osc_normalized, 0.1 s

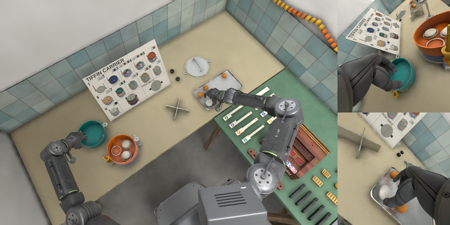R 507 -427 844, 1 0 -100, 99 11 1, 34, tips 13 8 105, 13 72 106, 5 37 62, -8 34 55, -18 33 50. L 654 269 932, 0 0 -100, -52 85 0, 24, tips 13 -21 104, 18 -58 105, 3 -58 105, -10 -58 102, -23 -59 92. Base. Camera 185 76 2026, 31 -21 -93, -57 -82 0

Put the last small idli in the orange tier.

[0.000, 0.002, -0.032, 0.000, 0.000, 0.000, 0.12, 0.000, 0.000, 0.000, 0.000, 0.000, 0.000, 0.000, 0.000, 0.000, 0.000, 0.000, 0.000, 0.000, 0.000, 0.000, 0.000, 0.000, 0.000, 0.000, 0.000, 0.000, 0.41, 0.000, 0.000, 0.000, 0.000, 0.000, 0.000, 0.000, 0.000, 0.000, 0.000, 0.000, 0.000, 0.000, 0.000, 0.000, 0.000, 0.000, 0.000]
